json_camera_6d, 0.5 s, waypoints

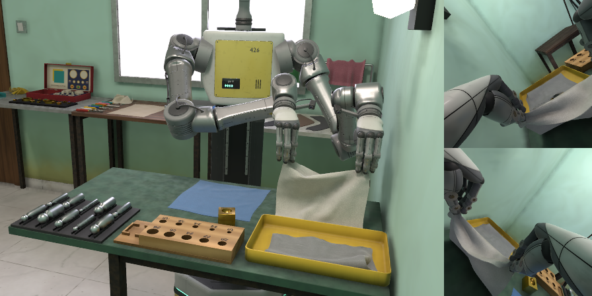R 185 26 1186, -5 100 -1, -8 -1 -100, 0, tips 16 36 136, 25 51 135, 7 54 137, -11 51 132. L 367 52 1133, -9 100 0, 19 2 98, 0, tips 17 -41 136, 25 -54 135, 6 -52 136, -11 -51 131. Base. Camera 1303, 2 -96 -28
{"right": {"position": [0.185, 0.026, 1.186], "rotation": [0.996, 0.053, -0.077, -0.077, -0.011, -0.997], "gripper": 0.000, "thumb": [0.016, 0.036, 0.136], "index": [0.025, 0.051, 0.135], "middle": [0.007, 0.054, 0.137], "ring": [-0.011, 0.051, 0.132]}, "left": {"position": [0.367, 0.052, 1.133], "rotation": [-0.977, -0.084, 0.195, 0.194, 0.021, 0.981], "gripper": 0.000, "thumb": [0.017, -0.041, 0.136], "index": [0.025, -0.054, 0.135], "middle": [0.006, -0.052, 0.136], "ring": [-0.011, -0.051, 0.131]}, "base": [0.000, 0.000, 0.000]}

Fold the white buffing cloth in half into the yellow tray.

{"right": {"position": [0.179, -0.010, 1.142], "rotation": [0.996, 0.055, -0.077, -0.071, -0.102, -0.992], "gripper": 0.000, "thumb": [0.019, 0.059, 0.129], "index": [0.023, 0.043, 0.132], "middle": [0.006, 0.047, 0.133], "ring": [-0.011, 0.052, 0.132]}, "left": {"position": [0.362, 0.021, 1.091], "rotation": [-0.977, -0.083, 0.195, 0.193, 0.027, 0.981], "gripper": 0.000, "thumb": [0.019, -0.061, 0.129], "index": [0.022, -0.044, 0.131], "middle": [0.006, -0.046, 0.133], "ring": [-0.011, -0.051, 0.131]}, "base": [0.000, 0.000, 0.000]}
